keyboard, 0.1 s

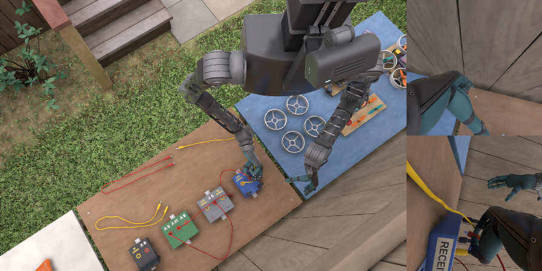R 201 1452 201, -37 30 -88, 85 -27 -45, 0, tips 18 37 106, 18 57 108, 7 46 62, -11 43 55. L 398 1356 157, -57 78 -26, -79 -44 42, 96, tips 15 12 123, 21 -106 124, 4 -106 125, -13 -107 122. Base. Camera 1530, -2 96 28, 100 2 0

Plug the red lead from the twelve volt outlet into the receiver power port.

R> j1
